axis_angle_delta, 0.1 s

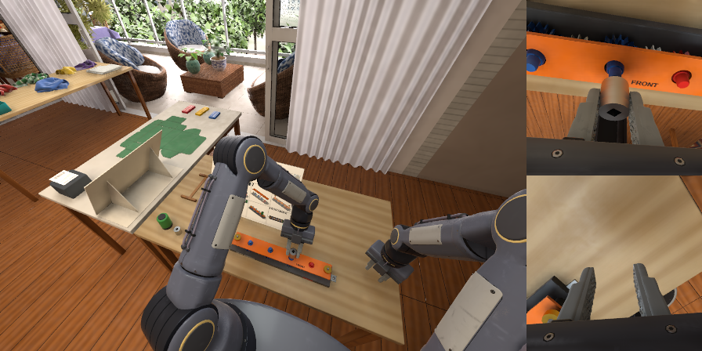R 402 -240 900, 0 0 -100, -57 -82 0, 37. L 384 34 875, -41 -2 -91, 6 -100 0, 27. Base. Camera 50 28 1596, 66 25 -71, 35 -94 0

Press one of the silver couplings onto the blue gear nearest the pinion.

right position: 0.0 0.0 0.0
left position: 0.0 0.0 -0.6; gripper: 0.0
base: 0.0 0.0 0.0
